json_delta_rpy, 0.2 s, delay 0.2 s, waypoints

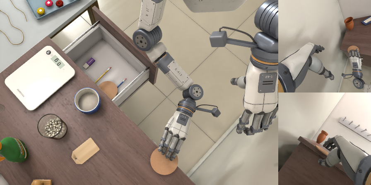R 548 -165 220, 72 -38 -58, 51 -28 81, 50, tips 15 15 124, 21 81 126, 4 80 125, -12 77 121, -28 104 102. L 473 -44 562, 0 0 -100, -100 0 0, 96, tips 15 12 123, 21 -106 124, 4 -106 125, -13 -107 122, -28 -104 102. Camera 610 -287 1155, -29 2 -96, 5 100 0

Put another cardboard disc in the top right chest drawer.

{"right": {"position": {"x": 2.6, "y": -1.4, "z": 1.2}, "rotation": {"roll": -2.2, "pitch": -4.4, "yaw": 0.1}, "grip": 0.48, "thumb": {"thumb_x": 0.0, "thumb_y": -3.7, "thumb_z": 0.0}, "index": {"index_x": 0.0, "index_y": -8.2, "index_z": 0.0}, "middle": {"middle_x": 0.0, "middle_y": -8.3, "middle_z": 0.0}, "ring": {"ring_x": 0.0, "ring_y": -8.2, "ring_z": 0.0}, "little": {"little_x": 0.1, "little_y": 0.0, "little_z": -0.4}}, "left": {"position": {"x": -0.1, "y": 0.0, "z": 0.2}}}
